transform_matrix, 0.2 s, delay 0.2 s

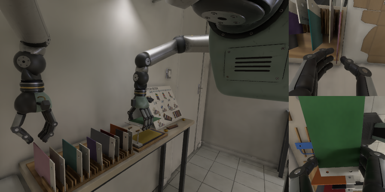R 487 -31 922, 0 1 -100, -100 -4 0, 83, tips 0 -53 145, 23 47 146, 0 48 146, -23 48 146. L 568 373 956, -1 -1 -100, -1 100 -1, 17, tips 0 18 144, 23 -16 147, 0 -16 147, -23 -17 146. Base. Camera 28 496 1166, 63 -77 -14, -77 -64 5
right matrix: 0.038 -0.999 0.003 0.487 -0.999 -0.038 0.006 -0.031 -0.006 -0.004 -1.000 0.922; gripper: 0.083; thumb: 0.000 -0.053 0.145; index: 0.023 0.047 0.146; middle: 0.000 0.048 0.146; ring: -0.023 0.048 0.146
left matrix: -1.000 -0.012 -0.007 0.568 -0.012 1.000 -0.010 0.373 0.008 -0.010 -1.000 0.956; gripper: 0.017; thumb: 0.000 0.018 0.144; index: 0.023 -0.016 0.147; middle: 0.000 -0.016 0.147; ring: -0.023 -0.017 0.146
base: 0.000 0.000 0.000

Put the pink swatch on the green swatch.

right matrix: 0.016 -1.000 -0.001 0.487 -1.000 -0.016 0.005 -0.032 -0.005 0.001 -1.000 0.901; gripper: 0.068; thumb: 0.000 -0.026 0.143; index: 0.023 0.033 0.146; middle: 0.000 0.034 0.146; ring: -0.023 0.033 0.146
left matrix: -1.000 -0.012 -0.007 0.568 -0.012 1.000 -0.011 0.373 0.008 -0.010 -1.000 0.955; gripper: 0.016; middle: 0.000 -0.015 0.147; ring: -0.023 -0.016 0.146
